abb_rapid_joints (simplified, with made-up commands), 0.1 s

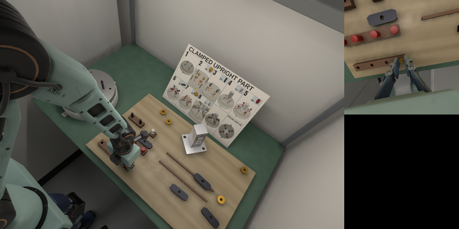R joints 11 28 0 137 0 15 -15, 345 -61 48, 0 0 -100, 8 -100 0, 16. Torso joints 441. Base. Camera 203 -291 821, 48 27 -83, 64 -76 12
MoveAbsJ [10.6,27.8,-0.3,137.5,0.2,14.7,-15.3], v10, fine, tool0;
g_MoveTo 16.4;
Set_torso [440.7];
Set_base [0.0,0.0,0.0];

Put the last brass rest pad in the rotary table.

MoveAbsJ [10.6,27.2,-0.3,137.5,0.2,15.2,-15.3], v30, fine, tool0;
g_MoveTo 0.0;
